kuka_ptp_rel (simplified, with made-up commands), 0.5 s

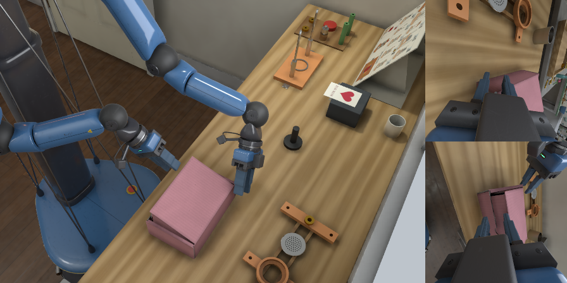R joints -42 -7 112 -14 -66 -56, 446 47 121, 61 25 -75, 76 7 64, 33. L joints 5 27 60 40 -76 -12, 646 126 76, 26 -60 -76, -9 -79 60, 30. Torso joints 704. Base. Camera 963 -465 1146, -36 50 -79, 81 59 1

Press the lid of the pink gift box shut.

R: PTP_REL {A1 6.61, A2 13.71, A3 -4.43, A4 2.83, A5 -21.50, A6 -7.25}
R: GRIP(14.5)
L: PTP_REL {A1 9.38, A2 -6.98, A3 16.13, A4 0.31, A5 -1.41, A6 10.49}
L: GRIP(55.0)
